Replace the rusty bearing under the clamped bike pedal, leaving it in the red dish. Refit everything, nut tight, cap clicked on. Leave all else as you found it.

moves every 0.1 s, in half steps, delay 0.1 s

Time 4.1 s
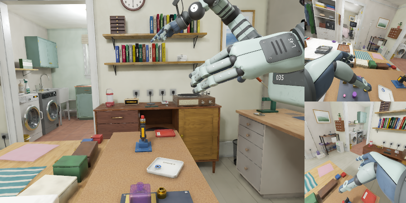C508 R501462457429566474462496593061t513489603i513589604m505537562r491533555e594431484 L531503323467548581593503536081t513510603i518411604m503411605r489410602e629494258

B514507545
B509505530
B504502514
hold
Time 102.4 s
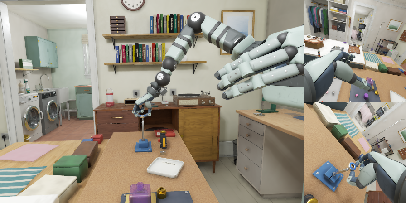C508 R490549459500600499400500497007t514525589i515552591m505537557r492535550e555443469 L534502312459548577589504545081t513510603i518411604m503411605r489410602e637494256

Rt500501500
hold
Ri500498500
Ri500499500
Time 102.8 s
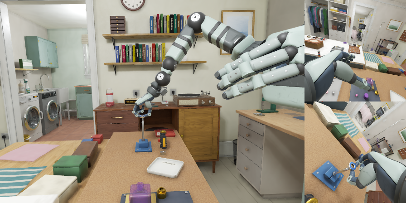C508 R490549459500600499400500497007t514525590i515552591m505537557r492535550e555443469 L534502312459548577589504545081t513510603i518411604m503411605r489410602e637494256

Rt500499500i500501500
hold
Rt500498500i500501500
Rt500498500i500501500
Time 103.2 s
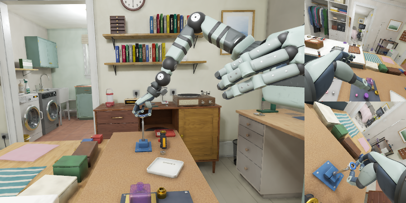C508 R490549458500600499400500497008t514524590i515554591m505537557r492535550e555443469 L534502312459548577589504545081t513510603i518411604m503411605r489410602e637494256

Rt500496500i500503500
Rt499493501i499509500m500500502r500499501
Rm500500503r500499503
Rm500500504r500499504
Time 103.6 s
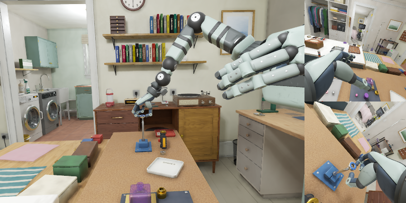C508 R490549458500600499400500497018t514518590i514561591m505537558r492534551e555443469 L534502312459548577589504545081t513510603i518411604m503411605r489410602e637494256

Ri500502500m500500503
Rm500500502r500500502
Rm500500502
Rm500500501r500500501
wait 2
R499498496504500501500t500501500i499499500
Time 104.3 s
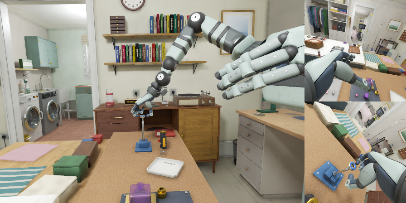C508 R490549458500600499400500497021t513516591i514563591m505537562r492534555e555443469 L534502312459548577589504545081t513510603i518411604m503411605r489410602e637494256

R500498490511500502500t500504499i500497499m500500498r500500499
R500500490513500501500t500501500i500499500m500500501r499500500
R500500490510500500500t500503499i500497499m500500499r500500499
R501498494506500501500t500499500i500500501m500500501r500500501
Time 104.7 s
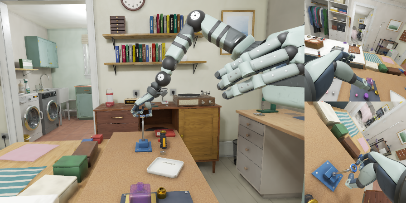C508 R490549457500600506400500497018t513518590i514561591m505537562r491534555e552442464 L534502311459548577589504545081t513510603i518411604m503411605r489410602e637494256

hold
hold
hold
hold
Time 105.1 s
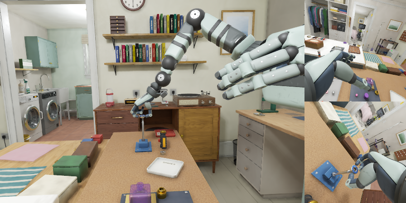C508 R490549456500600508400500497018t513518590i514561592m505537562r492534556e552441463 L534502312459548577589504545081t513510603i518411604m503411605r489410602e637494256

hold
R500500502t501503500i501496499
Rt501505500i501495499
R503500503i501495500
Rt500499500i500495500
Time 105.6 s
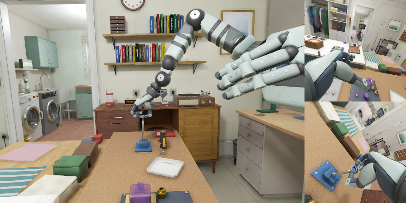C508 R490549457500600508400500497013t514521590i515556591m505537562r492534556e552442463 L534502312459548577589504545081t513510603i518411604m503411605r489410602e637494256

R500496502i500496500
R500494502498500500500i500495500
R503494503484500500500t500501500i500499500r500500499
R504496507471500499500t500504499i500497498m500500498r500500498
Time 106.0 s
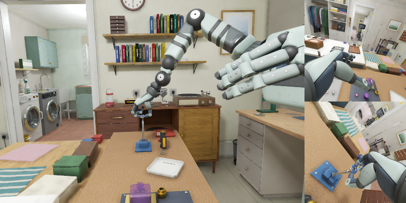C508 R489548456500600503400500497014t514519590i515553592m505537562r492534556e553442466 L534502311459548577589503545081t513510603i518411604m503411605r489410602e637494256

R504498507477500499500m500500497
Rt501505499i501496498r500500497
Rt500503499m500500497
Rt500501500i500498500m500500497r500500498
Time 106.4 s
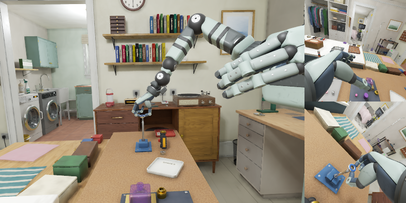C508 R490548457500600493400500497010t514522590i515553591m505537559r492534553e556444471 L534502312459548577589504545081t513510603i518411604m503411605r489410602e637494256

Rr500500498
Rr500501498
Rt501501499i501497499
Rt501502499
hold
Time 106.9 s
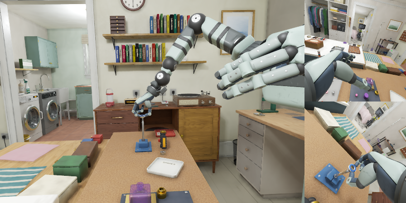C508 R490548457500600493400500497010t514522591i515553591m505537557r492535550e556444471 L534502312459548577589504545081t513510603i518411604m503411605r489410602e637494256

Rt500501500i500499500
Rt500499500i499500500
Ri500501500
Rt500498500i500501500
Rt500498500i500502500
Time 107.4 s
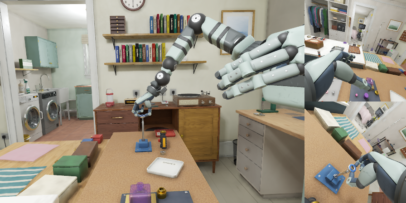C508 R490548457500600493400500497011t513521591i515554592m505537557r492535550e556444471 L534502312459548577589504545081t513510603i518411604m503411605r489410602e637494256

Rt500496500i500504500
Rt499496500i499504500
Rt500497500
Rt500500499i499503500m500500503r500499503
